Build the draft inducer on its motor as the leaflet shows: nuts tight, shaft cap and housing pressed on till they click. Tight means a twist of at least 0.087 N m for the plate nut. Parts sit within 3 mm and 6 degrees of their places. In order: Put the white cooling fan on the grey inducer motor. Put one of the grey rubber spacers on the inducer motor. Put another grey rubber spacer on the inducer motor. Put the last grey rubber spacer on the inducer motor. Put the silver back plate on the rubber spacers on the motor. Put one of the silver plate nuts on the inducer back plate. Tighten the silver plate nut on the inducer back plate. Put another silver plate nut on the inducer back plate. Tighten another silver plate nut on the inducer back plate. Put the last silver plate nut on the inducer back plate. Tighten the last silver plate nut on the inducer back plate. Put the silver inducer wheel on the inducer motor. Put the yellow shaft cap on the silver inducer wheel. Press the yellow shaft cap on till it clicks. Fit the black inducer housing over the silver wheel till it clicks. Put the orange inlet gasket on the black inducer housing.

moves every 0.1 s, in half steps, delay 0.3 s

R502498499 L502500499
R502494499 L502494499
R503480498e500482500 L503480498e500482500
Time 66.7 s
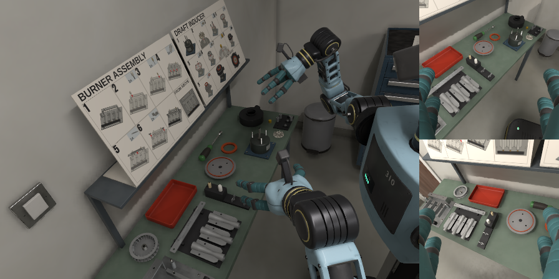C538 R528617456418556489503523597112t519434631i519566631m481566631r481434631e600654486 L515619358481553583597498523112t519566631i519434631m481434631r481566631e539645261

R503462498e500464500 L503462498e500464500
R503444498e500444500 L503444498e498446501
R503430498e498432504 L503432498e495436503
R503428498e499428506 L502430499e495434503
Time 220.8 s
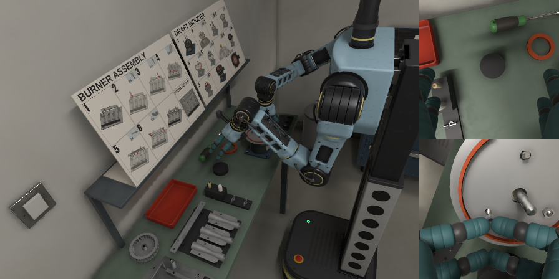C538 R535696512499600508400500495000t519493608i519510610m481505608r481493608e591649560 L490674462462587533565500576112t519566631i519434631m481434631r481566632e564676419

hold
R502504499
R502506496
R502510496
R502510496
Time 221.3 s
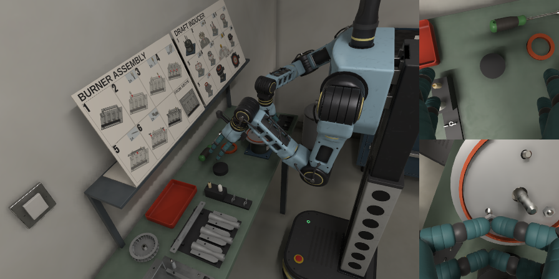C538 R536696512499600507400500495000t519494608i519510610m481505608r481493608e591649560 L490674462462587533565500576112t519566631i519434631m481434631r481566632e564676419

R503508498
R503506498500506500500
R510504498500546500500i500493495
R517502496500592500500r500505497
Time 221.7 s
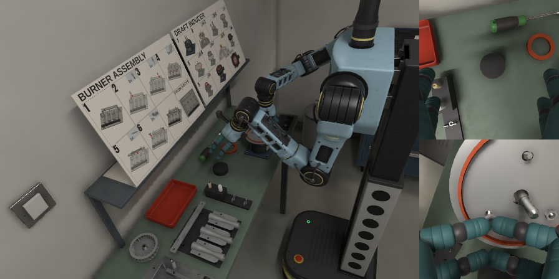C538 R536698512500600508400500495000t519494608i519510610m481505608r481493608e591649560 L490674462462587533565500576112t519566631i519434631m481434631r481566632e564676419

R521500492500628500500e510520486
R524500488500646500500i500496498e504510492
R521500485502652499500e499500498
R519500482502654499500e499500498
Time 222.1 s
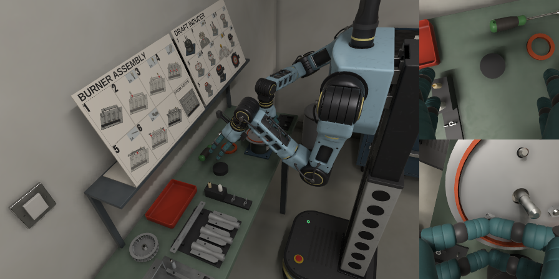C538 R537698511502600507402500522000t519495607i519506607m481505608r481493608e593652558 L490674462462587533565500576112t519566631i519434631m481434631r481566632e564676419

R514500478500654500500e499500498
R510500476500656500500e501506494
R504500475500656500500e507518485
R500500476500648500500e510530476
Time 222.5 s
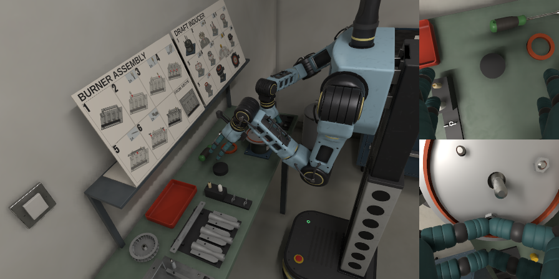C538 R540698509507600504449500586000t519494607i519506607m481505608r481493608e593652558 L490674462462587533565500576112t519566631i519434631m481434631r481566632e564676419

R499500481500608500500e510526479
R499502488500562500500
R501500494500526500500
hold
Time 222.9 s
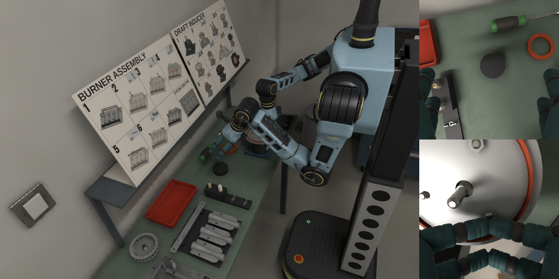C538 R541698505507600498529500596000t519494607i519506607m481505608r481493608e594656555 L490674462462587533565500576112t519566631i519434631m481434631r481566632e564676419

hold
hold
R503502500500496500500
R502502503500486500500t500501500i500499499m500498498r500502498
